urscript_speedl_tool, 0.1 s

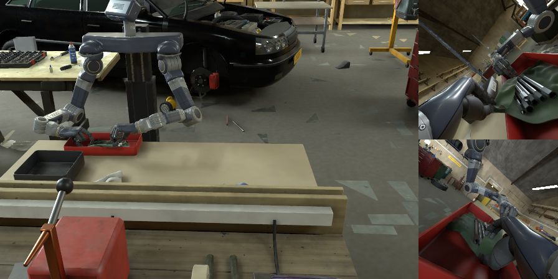R -619 889 1848, 56 83 -3, 82 -56 -4, 40, tips 15 19 125, 24 74 126, 6 75 125, -10 40 67, -21 39 59. L -461 842 1763, -57 80 -18, 82 57 -4, 0, tips 16 -38 125, 26 -47 124, 6 -44 124, -10 -43 56, -22 -42 51. Base. Camera 1744, 0 43 90, 100 1 0

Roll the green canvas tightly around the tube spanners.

speedl(in_tool([0.000, 0.000, 0.000, 0.00, 0.00, 0.00]), a=5) # right
rq_move(148) # right
set_thumb([0.000, 0.000, 0.000]) # right
set_index([0.000, 0.000, 0.000]) # right
set_middle([0.000, 0.000, 0.000]) # right
set_ring([0.000, 0.000, 0.000]) # right
set_little([0.000, 0.000, 0.000]) # right
speedl(in_tool([0.000, 0.000, 0.000, 0.00, 0.00, 0.00]), a=5) # left
rq_move(254) # left
set_thumb([0.000, 0.000, 0.000]) # left
set_index([0.000, 0.000, 0.000]) # left
set_middle([0.000, 0.000, 0.000]) # left
set_ring([0.000, 0.000, 0.000]) # left
set_little([0.000, 0.000, 0.000]) # left
set_base([0.000, 0.000, 0.00])
